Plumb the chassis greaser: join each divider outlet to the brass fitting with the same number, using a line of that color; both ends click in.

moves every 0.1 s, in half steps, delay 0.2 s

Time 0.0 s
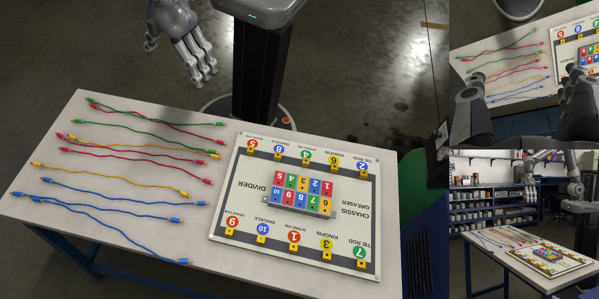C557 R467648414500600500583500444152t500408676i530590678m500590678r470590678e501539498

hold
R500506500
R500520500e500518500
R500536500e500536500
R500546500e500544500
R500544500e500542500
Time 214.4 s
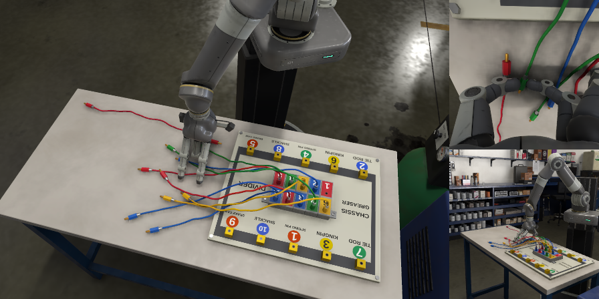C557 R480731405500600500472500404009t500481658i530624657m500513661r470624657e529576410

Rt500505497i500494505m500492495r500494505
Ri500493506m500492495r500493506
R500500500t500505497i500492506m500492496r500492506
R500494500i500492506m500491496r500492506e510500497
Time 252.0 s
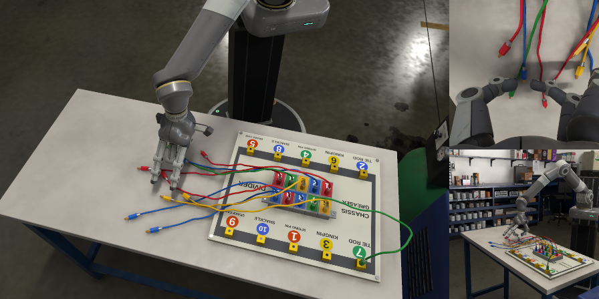C557 R464722393498600495465494406022t500476658i530625657m500521660r470625657e524587442

R499542494500496500500
R502532498
R500516500
R500506500
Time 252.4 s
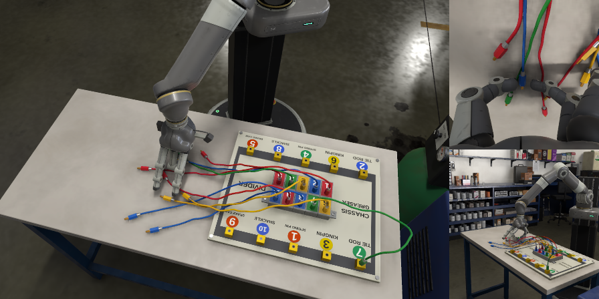C557 R464730392499600496468496405022t500476658i530625657m500521660r470625657e522593439

R500502500
hold
Rt500504500m500495500
hold
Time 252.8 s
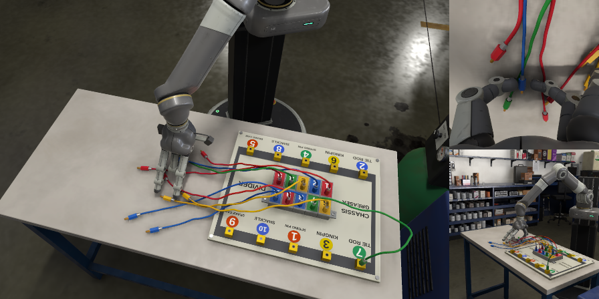C557 R464731392499600496468495405022t500476658i530625657m500521660r470625657e521593438

Rm500495500
Rt500504500m500495500
Rm500495500
Rt500503500m500495500
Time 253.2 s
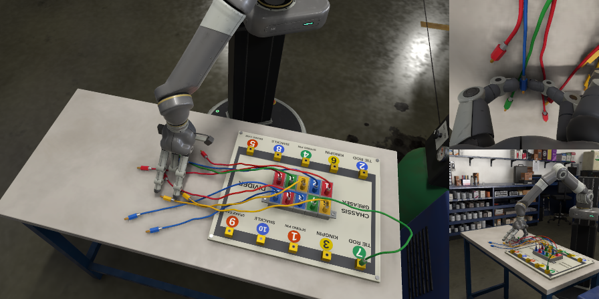C557 R464731392498600495468495405013t500480658i530625657m500516660r470625657e521593439

Rt500504500m500500499
R500502500t500504500m500501500
Rt500500499m500499500
Rt500501499i500497502m500494498r500498502
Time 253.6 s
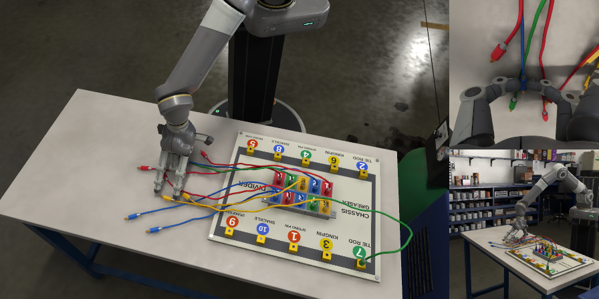C557 R464731392498600495468495405008t500482658i530625657m500514660r470625657e521593439

R500498500i500493506m500493497r500496504
R500492500t500502499i500493506r500494505
R500482500i500494505m500494498r500492506
R500474500t500503498i500492506m500494497r500492506e513488505
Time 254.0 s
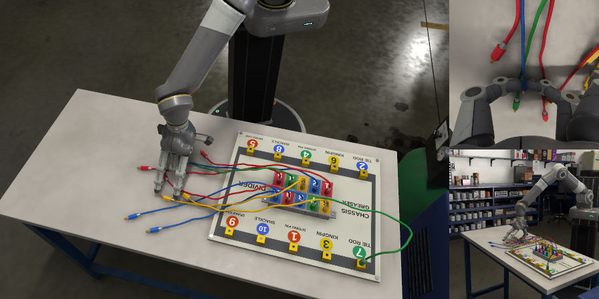C557 R464730392499600495468495405006t500483658i530619661m500512660r470621660e521592439

R500472500t500504498i500492506m500493497r500492506
R500474500t500505498i500492505m500492496r500493505
R500482500i500492505m500491496r500492505
R500492500t500506497i500492505m500491495r500492505
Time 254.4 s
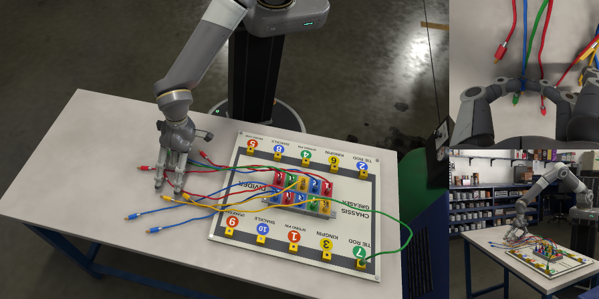C557 R464725392498600495468495405005t500483658i530612667m500511660r470613666e523589440

Ri500492505m500490495r500492505
Ri500492505r500492505
Ri500494503r500492504
hold
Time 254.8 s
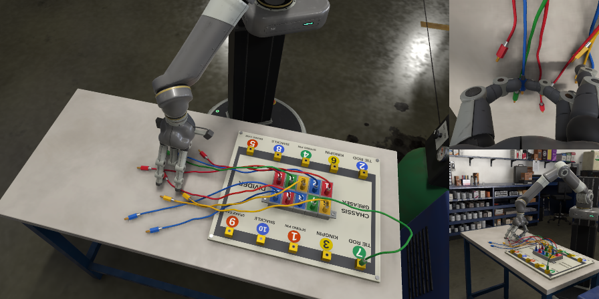C557 R464724392498600495468495405005t500483658i530603673m500511660r470604672e524589440

Ri500498501r500495502
Rt500507496i500498501m500489493r500498501
R500492502t500509495i500502499m500486491r500502499
R502482502t500510495i500504497m500484491r500506497
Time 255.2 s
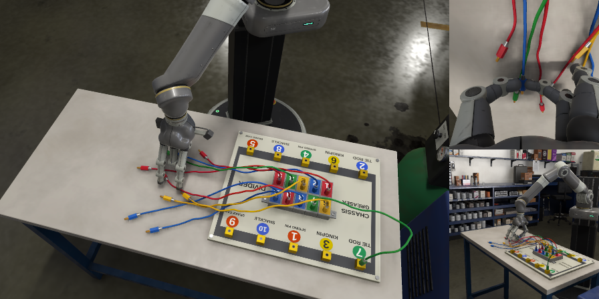C557 R464723392499600495468495405005t500483658i530597676m500511660r470596676e524589440

R502468502i500506497m500484490r500507497
R504454500t500511494i500505497m500483490
R510438499m500482489r500503498
R518426496500500498500
